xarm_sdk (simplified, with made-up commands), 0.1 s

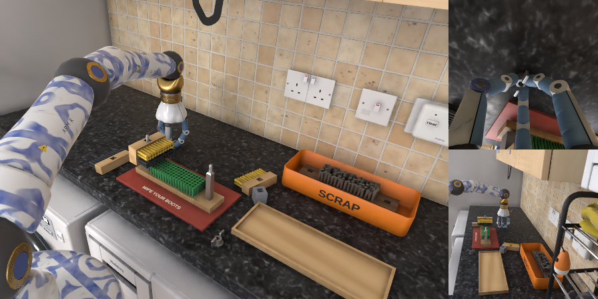R 644 270 18, 1 0 -100, -1 -100 0, 11, tips 0 -17 146, 10 5 146, -10 6 146. Base. Camera 25 -342 526, 71 48 -51, 59 -81 6
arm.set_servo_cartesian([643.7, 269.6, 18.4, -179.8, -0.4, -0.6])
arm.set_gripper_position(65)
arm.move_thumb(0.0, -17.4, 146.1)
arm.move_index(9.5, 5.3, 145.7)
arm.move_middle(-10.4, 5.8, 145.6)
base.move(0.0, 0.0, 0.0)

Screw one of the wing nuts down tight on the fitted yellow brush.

arm.set_servo_cartesian([643.8, 269.6, 18.7, -179.8, -0.4, -0.6])
arm.set_gripper_position(0)
arm.move_thumb(0.0, -10.3, 142.6)
arm.move_index(-0.3, -0.3, 140.0)
arm.move_middle(-0.6, 0.1, 140.7)
base.move(0.0, -0.1, 0.0)
